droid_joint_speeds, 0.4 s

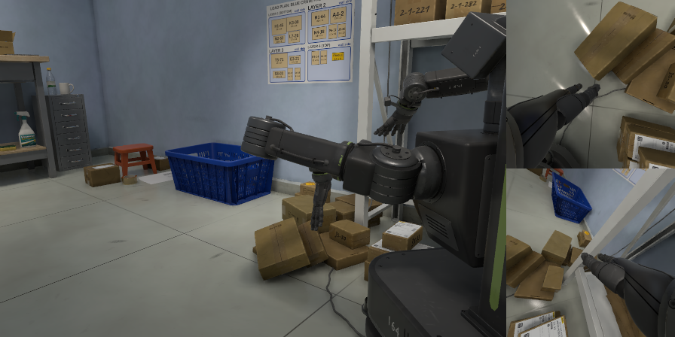R joints 130 21 -115 91 -84 66 -104, 562 -34 465, -5 9 -99, 99 -9 -6, 40, tips 58 73 73, 28 120 81, 5 132 82, -19 124 79, -41 103 71. L joints 109 52 -120 106 -76 66 -44, 485 179 267, -2 -72 -69, -2 -69 72, 41, tips 58 -73 73, 29 -123 78, 5 -132 82, -19 -123 80, -41 -102 71. Torso joints 29. Base. Camera -617 555 673, 97 -10 -22, -11 -99 -3

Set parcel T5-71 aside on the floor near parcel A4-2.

[-0.58, 0.13, 0.12, 0.17, 0.10, 0.01, 1.63, 0.50, 0.000, 0.000, 0.000, 0.000, 0.000, 0.000, 0.000, 0.000, 0.000, 0.000, 0.000, 0.000, 0.000, 0.000, 0.000, 0.00, 0.00, 0.00, 0.00, 0.00, 0.00, 0.00, 0.49, 0.000, 0.000, 0.000, 0.000, 0.000, 0.000, 0.000, 0.000, 0.000, 0.000, 0.000, 0.000, 0.000, 0.000, 0.000, -0.002, 0.000, 0.000, 0.000]
